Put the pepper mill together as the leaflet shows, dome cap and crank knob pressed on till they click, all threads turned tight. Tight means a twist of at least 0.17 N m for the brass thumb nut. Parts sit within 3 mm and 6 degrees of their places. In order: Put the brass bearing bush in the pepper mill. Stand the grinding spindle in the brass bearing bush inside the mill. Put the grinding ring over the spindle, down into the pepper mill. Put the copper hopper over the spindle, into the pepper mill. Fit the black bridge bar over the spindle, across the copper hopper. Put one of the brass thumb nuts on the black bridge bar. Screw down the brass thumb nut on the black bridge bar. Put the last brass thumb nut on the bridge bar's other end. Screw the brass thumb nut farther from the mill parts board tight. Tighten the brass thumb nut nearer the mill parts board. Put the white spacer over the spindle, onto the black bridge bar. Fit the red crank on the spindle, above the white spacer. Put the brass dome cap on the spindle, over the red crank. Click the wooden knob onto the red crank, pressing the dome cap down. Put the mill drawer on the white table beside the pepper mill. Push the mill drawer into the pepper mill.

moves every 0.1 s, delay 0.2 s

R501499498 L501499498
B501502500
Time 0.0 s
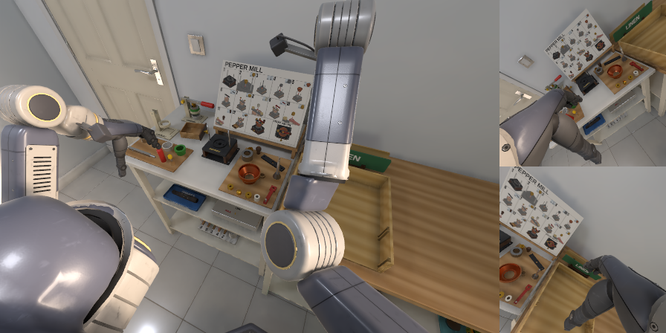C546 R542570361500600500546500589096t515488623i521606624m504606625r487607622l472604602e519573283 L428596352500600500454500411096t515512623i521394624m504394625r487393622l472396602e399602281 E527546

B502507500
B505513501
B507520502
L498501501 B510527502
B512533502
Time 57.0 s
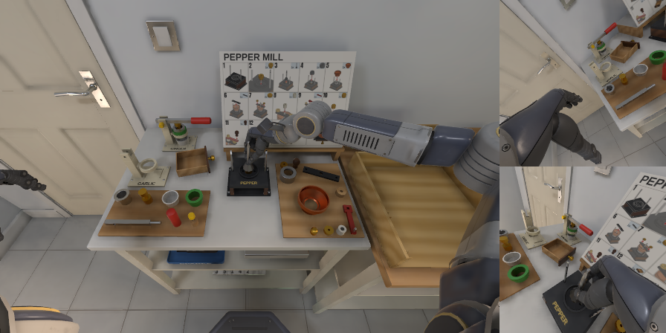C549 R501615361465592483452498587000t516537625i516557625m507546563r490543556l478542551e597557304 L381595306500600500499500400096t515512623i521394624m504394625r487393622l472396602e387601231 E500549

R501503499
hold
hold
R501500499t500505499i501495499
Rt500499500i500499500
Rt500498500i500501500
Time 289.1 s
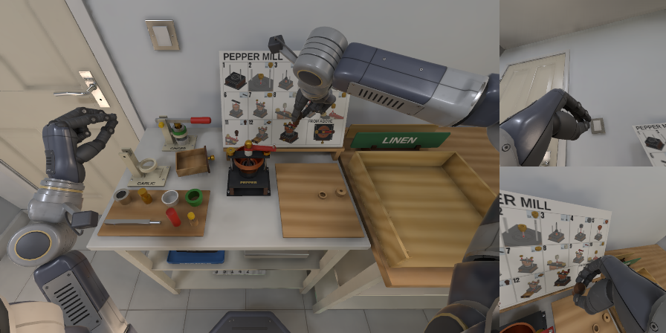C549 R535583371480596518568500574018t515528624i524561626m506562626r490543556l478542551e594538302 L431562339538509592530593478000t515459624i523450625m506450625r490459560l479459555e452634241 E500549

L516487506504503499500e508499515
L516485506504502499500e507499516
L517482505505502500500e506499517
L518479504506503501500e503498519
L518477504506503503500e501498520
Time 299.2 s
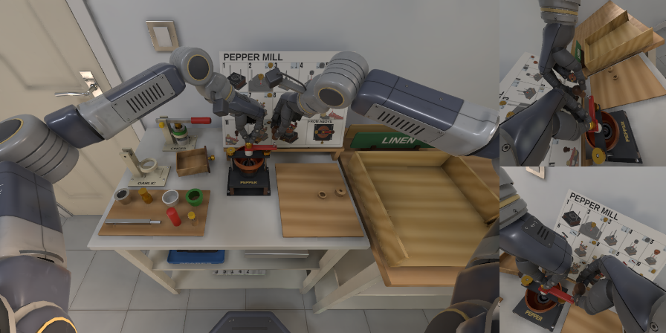C548 R519589362473596503500497600019t514529624i523562626m506562626r490543556l478542551e603549298 L501594362501600501406502466000t515460624i524452625m506451624r490459561l479459555e413558312 E500549

R500505500
R501506501 L499519499
R500507501
R500508501
R500508501
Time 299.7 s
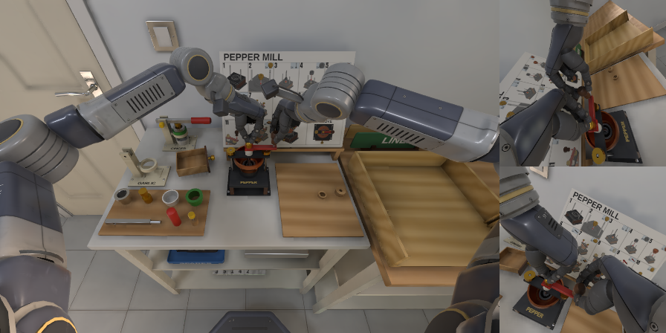C548 R519591361474596505500494600018t514529624i523562626m506562626r490543556l478542551e604551298 L501594362501600501406502466000t515460624i524452625m506451624r490459561l479459555e413558312 E500549

hold
hold
Rt504516496
R501501500
Rt504520494i498487495m500493497
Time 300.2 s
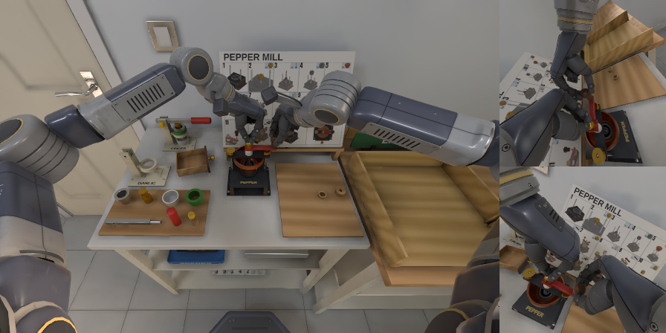C548 R519594361474596505500495600019t514529624i523562626m506562626r490543556l478542551e604552298 L501594362501600501406502466000t515460624i524452625m506451624r490459561l479459555e413558312 E500549

R500503501t504530489i498482493m500488495r500500501
R500506501t504534486i497480491m499487494
R500507501
R500508500i496480492r500500499
R500507500
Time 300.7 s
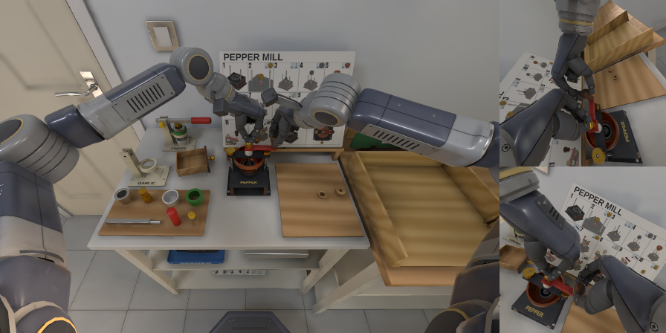C548 R519595361474596505500494600017t514529624i524561626m506562625r490543557l478542551e604553298 L501594362501600501406502466000t515460624i524452625m506451624r490459561l479459555e413558312 E500549

R500507501
R499507501
hold
R499507500
hold
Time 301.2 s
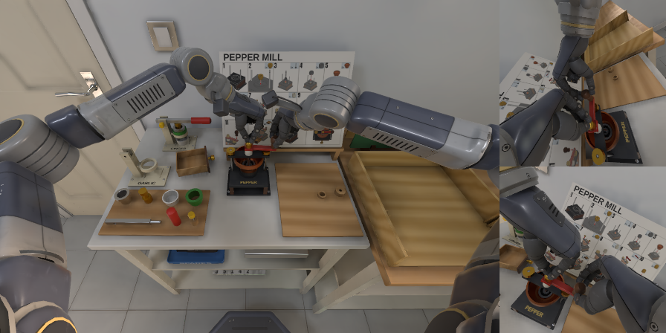C548 R519596361473596506500494600017t514530624i523562626m506562625r490543556l478542551e604553298 L501594362501600501406502466000t515460624i524452625m506451625r490459561l479459555e413558312 E500549

R499507501
hold
Rt505529488i497481492m500488495
R499503500t504525491i498483494m500490496
R499499500t503521493i498485495m501492497
R499499501t503519494i498486495m501493497
R499500501t502517495m500494498
Rt502516496i498487496m500495499
